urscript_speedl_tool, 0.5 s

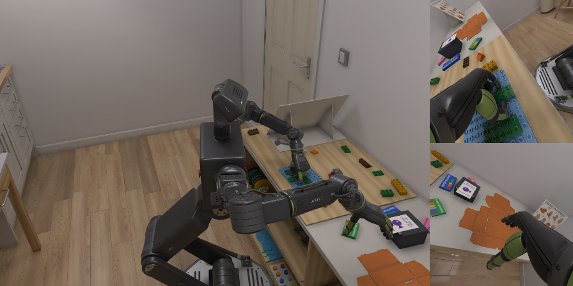R 431 850 819, 0 100 0, 100 0 3, 96, tips 15 -12 123, 21 106 124, 4 106 125, -13 107 122, -28 104 102. L 338 1099 1415, -15 99 0, -32 -5 95, 18, tips 17 -24 107, 17 -69 108, 7 -45 63, -10 -43 55, -22 -42 51. Base. Camera 1118, -2 52 85, 100 5 0

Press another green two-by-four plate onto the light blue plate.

speedl(in_tool([0.000, -0.001, 0.000, 0.00, 0.00, 0.00]), a=5) # right
rq_move(0) # right
set_thumb([0.000, 0.000, 0.000]) # right
set_index([0.000, 0.000, 0.000]) # right
set_middle([0.000, 0.000, 0.000]) # right
set_ring([0.000, 0.000, 0.000]) # right
set_little([0.000, 0.000, 0.000]) # right
speedl(in_tool([0.001, 0.002, -0.013, 0.11, -0.30, 0.03]), a=5) # left
rq_move(199) # left
set_thumb([0.000, 0.000, 0.000]) # left
set_index([0.000, 0.000, 0.000]) # left
set_middle([0.000, 0.002, 0.019]) # left
set_ring([0.000, 0.006, 0.016]) # left
set_little([0.001, 0.007, 0.015]) # left
set_base([0.000, 0.000, 0.000])
